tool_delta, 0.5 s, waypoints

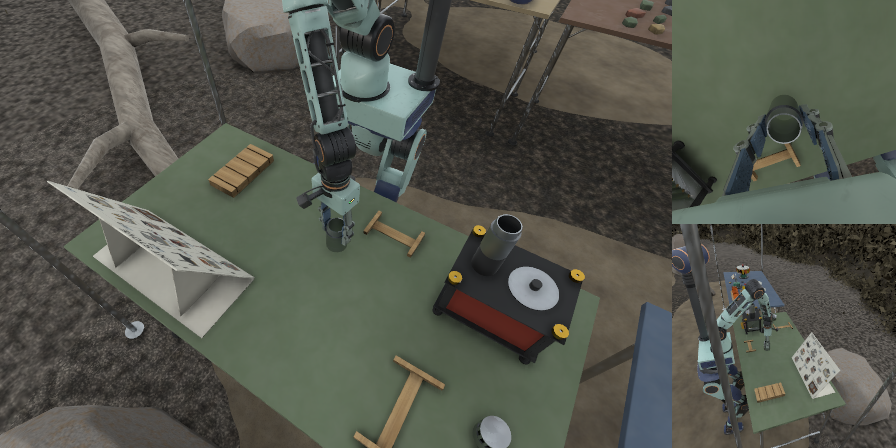R 0 766 559, 1 100 0, -74 1 67, 56. Base. Camera 866, 0 80 60, 100 0 0

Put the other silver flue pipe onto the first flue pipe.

R456377361499500493489 B500500500
